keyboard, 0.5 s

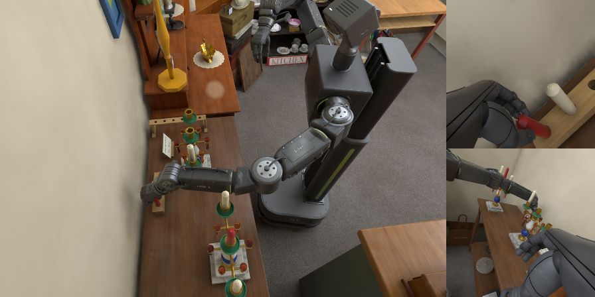R 167 619 910, 15 96 -23, -61 -9 -79, 50, tips 12 8 105, 20 71 106, 5 70 105, -9 34 55, -18 33 50. L -260 860 386, 0 100 0, 100 0 5, 16, tips 13 -23 105, 20 -51 105, 6 -51 105, -8 -34 56, -17 -33 50. Base. Camera 951, 0 81 58, 100 0 0

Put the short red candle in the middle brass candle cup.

L> r23 x16 thumb 0 -8 -3 index 0 4 -1 middle 0 5 -1 ring 0 0 -5 little 1 0 -4
